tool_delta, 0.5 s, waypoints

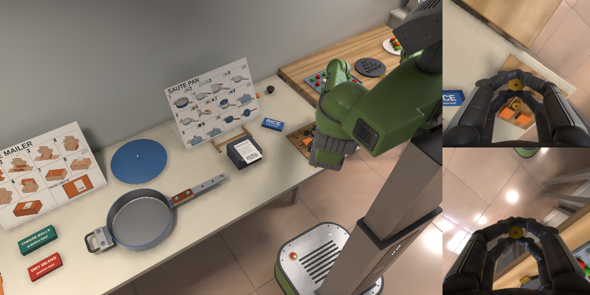R 786 1133 1231, 0 100 0, -96 0 26, 0, tips 19 -7 146, 18 5 145, -18 4 146, -18 -7 146. L 452 1138 1142, 0 100 0, 89 0 -45, 0, tips 19 3 146, 18 -3 146, -18 -4 146, -18 2 146. Base. Camera 2041, -3 77 64, 100 3 0

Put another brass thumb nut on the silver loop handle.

R528556450499500415500t500510496i500486492m500484492r500515492 L459472462499500415500t499493497i500510495m500509496r500492496 B500500500
